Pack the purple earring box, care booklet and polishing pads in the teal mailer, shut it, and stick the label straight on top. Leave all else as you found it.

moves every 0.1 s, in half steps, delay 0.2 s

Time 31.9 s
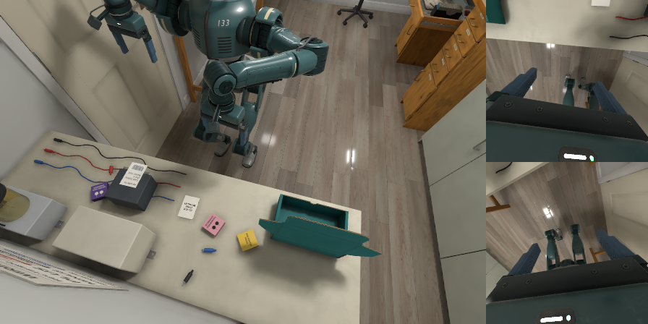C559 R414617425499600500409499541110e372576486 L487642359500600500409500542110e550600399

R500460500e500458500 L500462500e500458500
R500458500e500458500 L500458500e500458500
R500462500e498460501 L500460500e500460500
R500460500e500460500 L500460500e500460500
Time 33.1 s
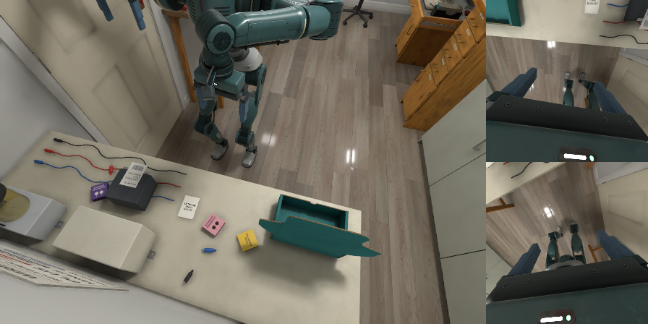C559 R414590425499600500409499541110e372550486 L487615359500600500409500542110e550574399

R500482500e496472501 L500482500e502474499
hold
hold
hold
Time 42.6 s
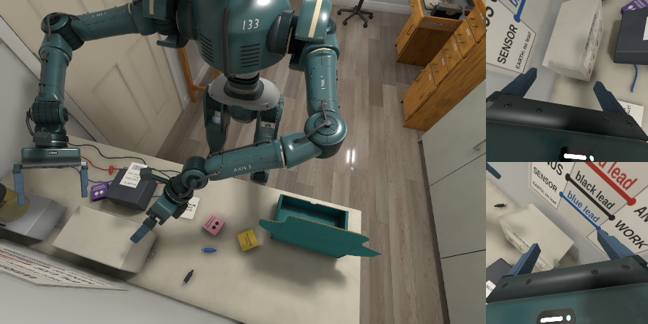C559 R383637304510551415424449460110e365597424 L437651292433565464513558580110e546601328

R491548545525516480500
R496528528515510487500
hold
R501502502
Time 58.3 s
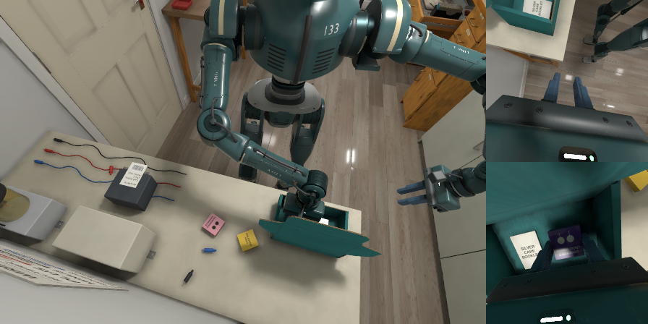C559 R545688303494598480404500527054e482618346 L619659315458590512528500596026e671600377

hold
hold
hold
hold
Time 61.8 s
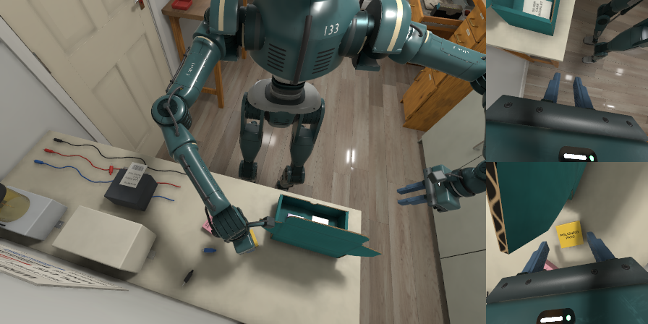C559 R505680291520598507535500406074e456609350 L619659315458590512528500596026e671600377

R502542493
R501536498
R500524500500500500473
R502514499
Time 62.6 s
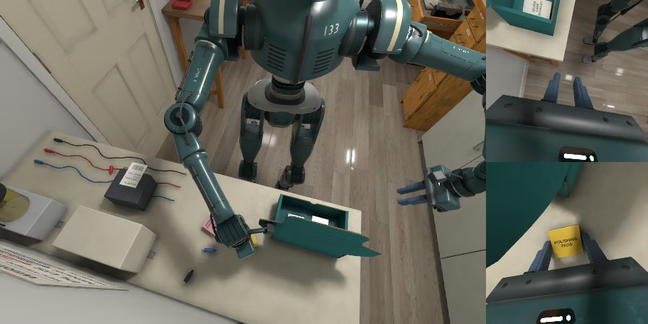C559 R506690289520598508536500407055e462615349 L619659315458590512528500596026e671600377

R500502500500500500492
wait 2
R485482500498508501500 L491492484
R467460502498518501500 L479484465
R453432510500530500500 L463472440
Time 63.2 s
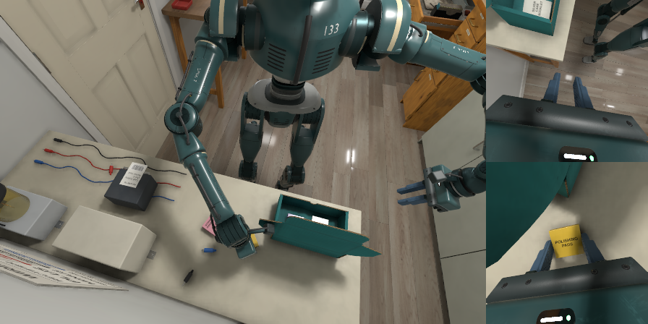C559 R506690289520598508536500407053e462615349 L619659315458590512528500596026e671600377

R450416530502540499500e411450531 L451462421
R466412552501550502500e406444541 L446458410
R492422571501556502500 L443456409
R533440576502562499500 L442456407
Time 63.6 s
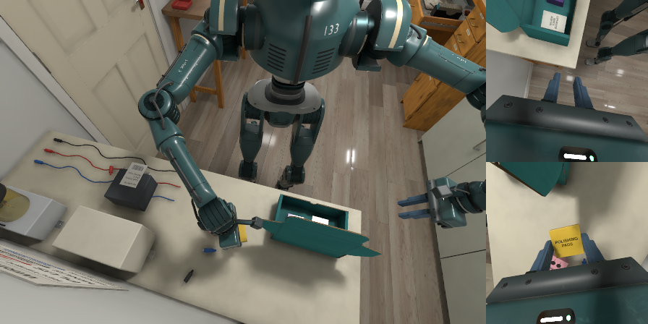C559 R496675293521598502512499401053e448608353 L610653301458590512528500596026e664603366

R570460566502566499500 L444458406
R593476553502570499500 L444466412e410480423
R602484540500572500500 L446476424e414474436
R605490523500574500500 L454498451
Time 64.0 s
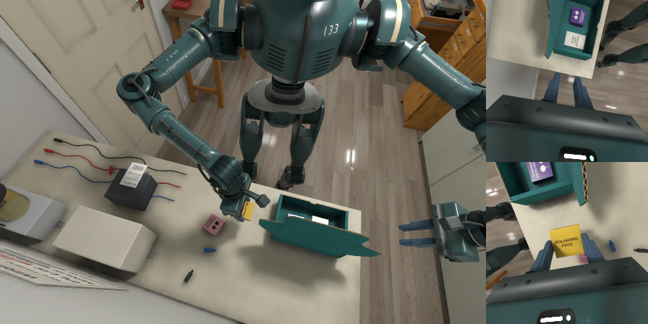C559 R505664308519598493466500406053e436601360 L598644281458590512528500596026e648602347

R603494502500572500500 L465520479
R603496481500572500500e596504450 L480522496
R601498469500572500500e609498452 L491514498
R602500465500574500500
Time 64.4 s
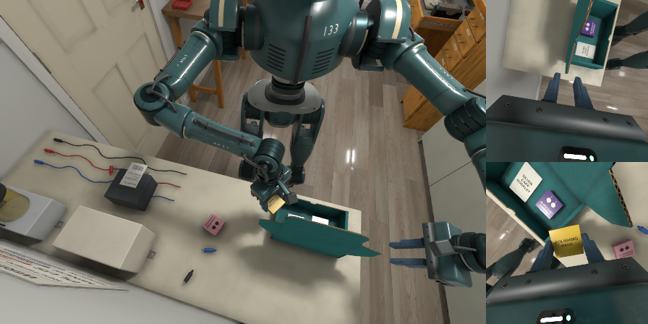C559 R527662312513598484423500436053e448601352 L589644273458590512528500596026e634600338

R600502465498574501500
R597504469498570499500
R591510470498566499500
R578528474500556500500
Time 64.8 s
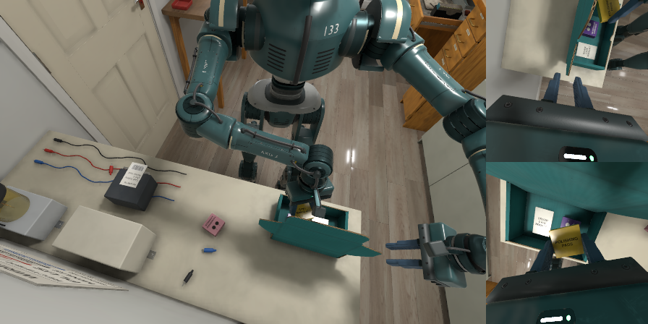C559 R548662304503598480401499484053e474602343 L588645273458590512528500596026e634601338

R561550480500546500500
R539572484498530499500
R519582488498516499500
R506580494500508500500e534532517
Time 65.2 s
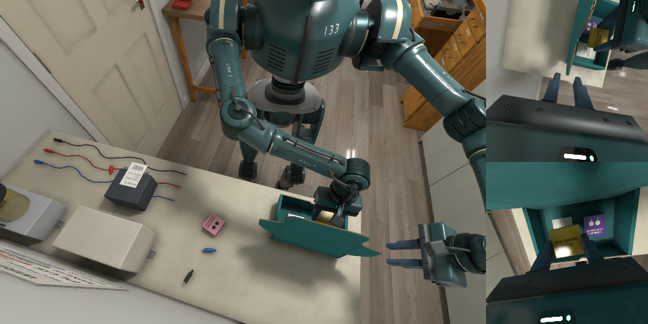C559 R564670300495598480402500522053e498606344 L589645273458590512528500596026e634601338

R501570496
R499550498
R498532499499500498511
R498516499
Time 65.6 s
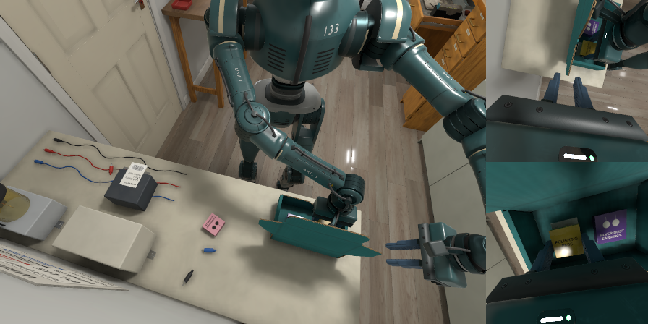C559 R565685298494598480404499527053e507613348 L589645273458590512528500596026e634601338

R498508501500500500500
hold
hold
R500500500
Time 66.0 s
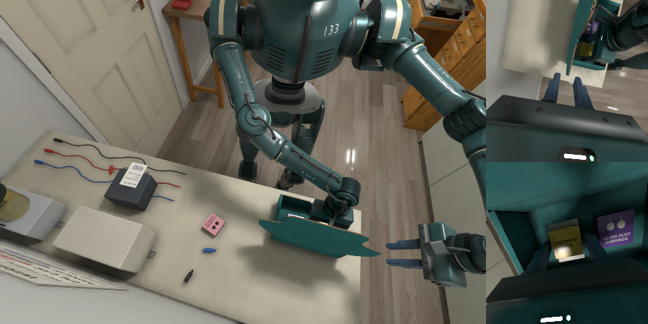C559 R565689298494598480404500527064e507616349 L589645273458590512528500596026e634601338

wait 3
R502476499498490499500
R501446498498480499500
R498410499495470497500
R492386502494460495462e435440472
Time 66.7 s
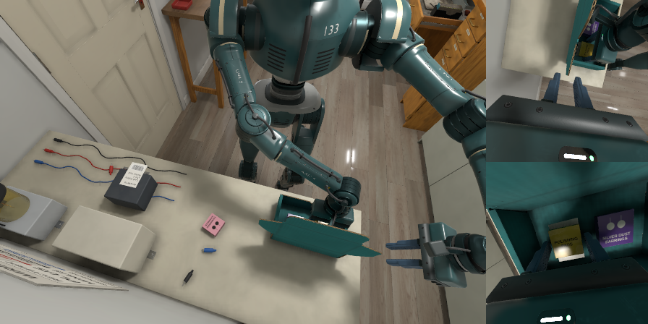C559 R565687298495598480403500525064e506615348 L589645273458590512528500596026e634601338

R486374508493454496500e425430475
R475376514493454496500
R465380521494454495500
R456382526495454497500
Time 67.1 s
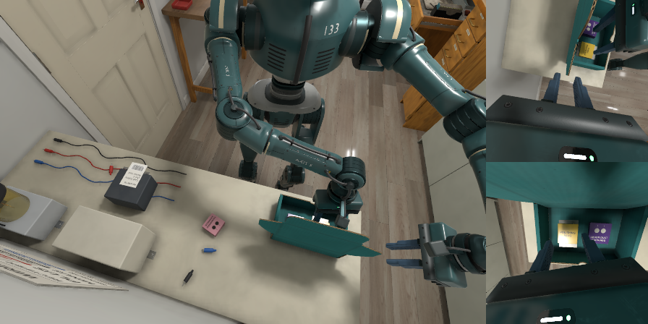C559 R564665299504597475400503498050e493603343 L589645273458590512528500596026e634601338

R451386532495454497500
R447388533494454495500e414448512 Le500498500
R444404528494454495500
R437426519495452497500
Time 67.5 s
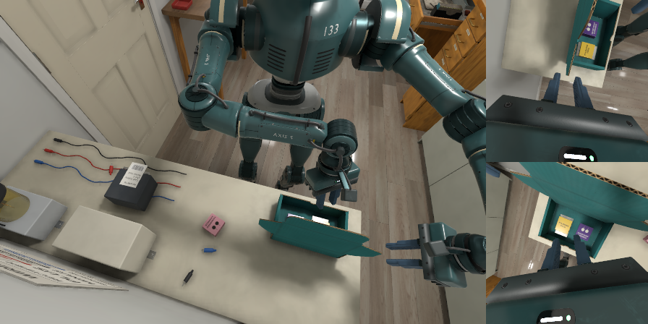C559 R555640305515595473407505465026e475592342 L588645273458590512528500596026e634601338

R433460506495454497500
R427488493494454495500
R422524478494454495500
R416552465494454495500
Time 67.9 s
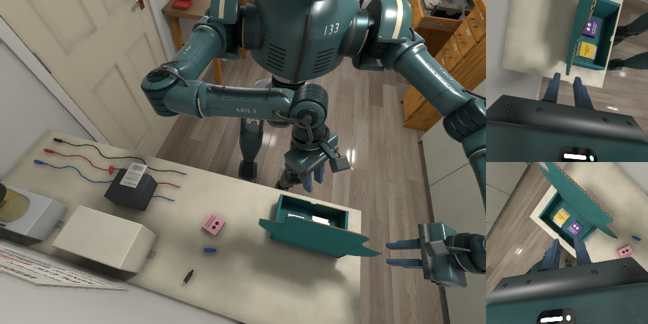C559 R542624309527593475424504435026e458587347 L589645273458590512528500596026e634601338

R412572458495454497500
R414576457493454498500
R424568462493460496500
R441554470495468497500
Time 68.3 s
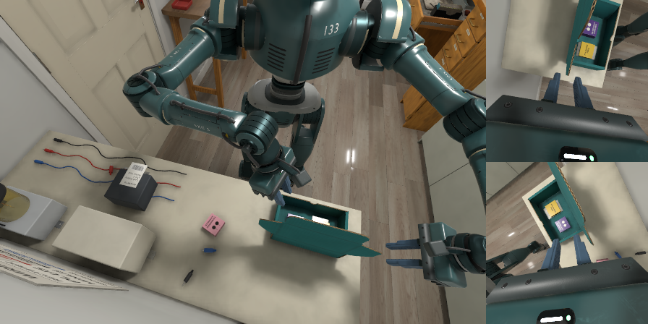C559 R525633302537591482450503414026e444596354 L588645273458590512528500596026e634601338

R463534482498480499500
R483516491498490501500e495498504
Re498496501
hold
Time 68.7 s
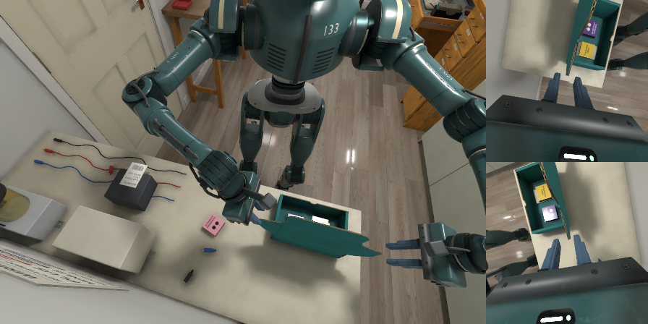C559 R512644295542590488472501404026e439603358 L588645273458590512528500596026e634601338

hold
hold
R508510498 L495510504
R513522496 L488520508500498500500
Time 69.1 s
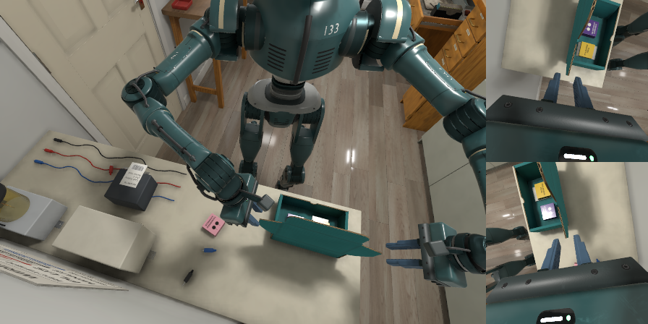C559 R511645295542590488473500404026e439602358 L589645273458590512528500596026e634601338

R520536496 L482534510
R519542494500500500474 L480540508501500502474
R517536495 L483536505
R510522497 L490520503500500500500
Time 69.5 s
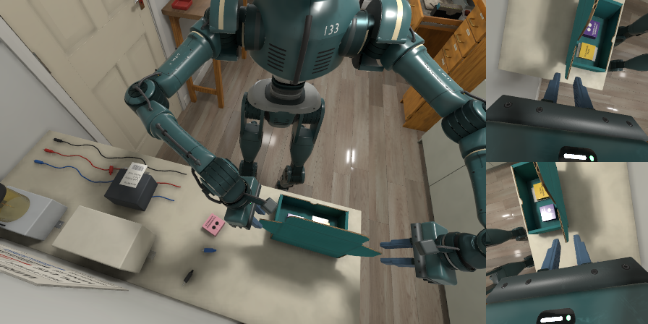C559 R514649294542590488473500404026e441604357 L586649274458590511527500596026e635603338

R504510499 L496508501
L498502501
hold
hold
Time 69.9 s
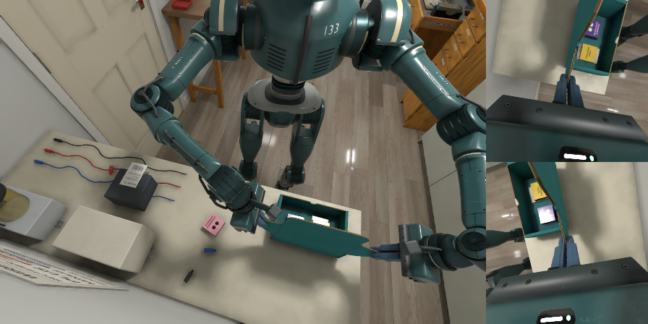C559 R516654294542590488473500404003e443607356 L584654275458590512527500596003e634605339

hold
hold
R504502505500518500500 L500502508500480500500
R508502512500540500500e483496512 L500502515500460500500
R512502519498556501500e484492509 L501502523500446500500
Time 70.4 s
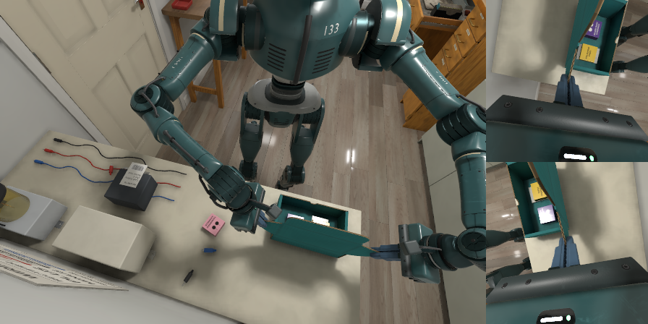C559 R516654294542590488472500404002e443607356 L584654275458590511526500597002e634605338

R517504520500564500500e491494505 L497502526500438500500
R518502519500568500500 L494502527500434500500
R522502516500568500500 L491502526502432499500
R523502514500568500500 L489502524502432499500
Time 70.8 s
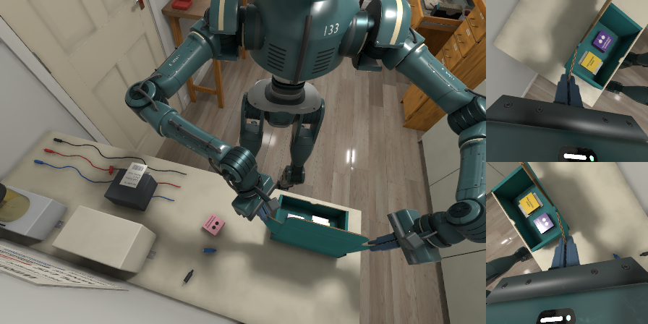C559 R518654298533590472436500423002e440606358 L584654279457590493484501599002e646607346

R524502511500568500500 L487502525502432499500e522490518
R528502510500570500500 L484502524502432499500e514490510
R529502506500570500500 L481502520502434499500
R528502504500568500500 L478502517501434502500
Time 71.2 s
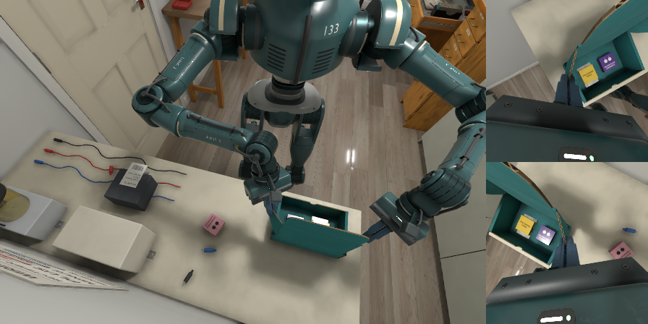C559 R523654301516590459407500463002e444607355 L582654284466590473439501579002e653606353

R528504504498566501500 L478504517499434502500
R528508508488560502500e568510475 L481508518491440505500
R525514513476552503500 L486514523480450510500
R520524523461532508500 L496524528465468515500
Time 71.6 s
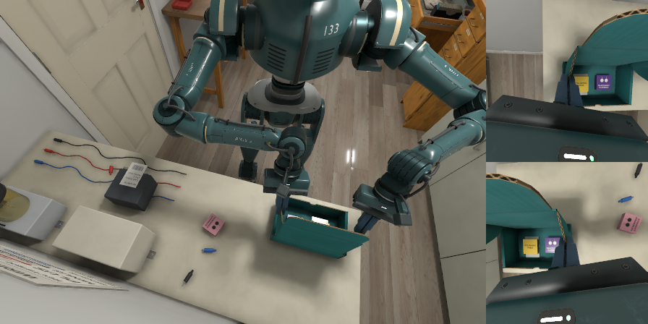C559 R528654302494589454401500513002e458609349 L578654288482589457408501540002e652606352

R516532531450514513500 L504532532451486517500
R512536532446502516500 L507536531448498516500
R509536529448500516512e539530503 L508536527450502515500
R506530521458498513500e536522502 L506530521459504510500
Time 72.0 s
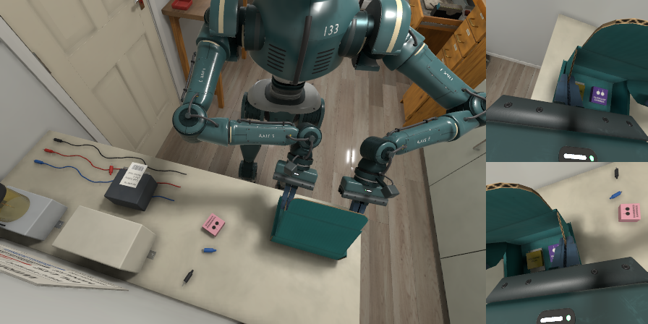C559 R532659307479570432405502532002e468614347 L577659294484569430402499521002e655613357

R504520513470498511500 L503522516471504507500
R502512508483498507500 L500514508484502503500
hold
L500502500498500501500
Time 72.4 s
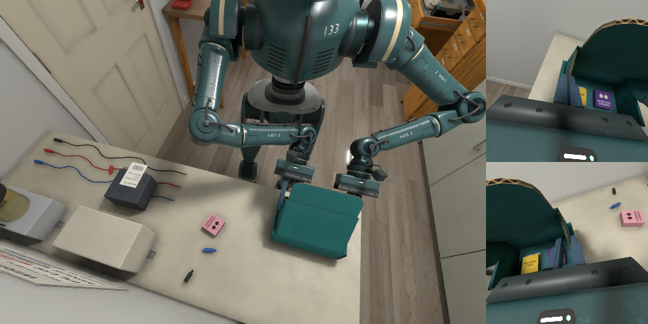C559 R533665311474547415405502530014e475619347 L578665298478547414403498524002e660621368

hold
hold
R501498502
R504488520501498502500
R504478541501494504500
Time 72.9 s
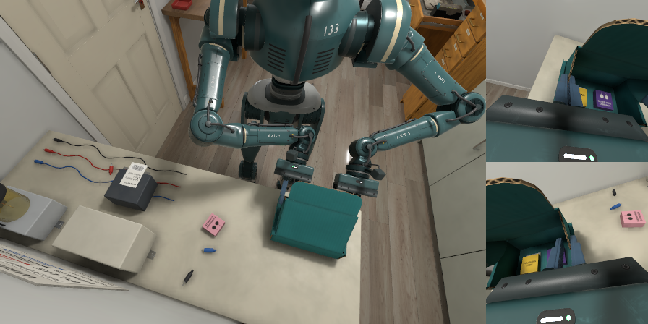C559 R533665311475546415404502529014e476619348 L578665298478545414403498524002e660622369

R487476552506486506500
R460480548514480512530e445468498
R451478523523470520500e426442497
R455470497528460525500e415420501
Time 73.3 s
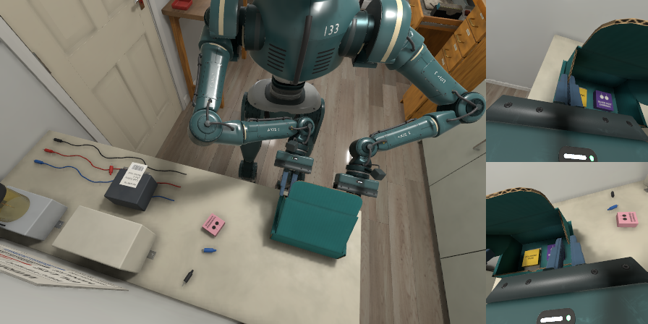C559 R533661318478546414403499525014e474619348 L578665298477545414403498524002e660622369

R469458474536452529500e416402507
R484448461539448532500e428392511
R493442456539448532500
R493442456541448531500
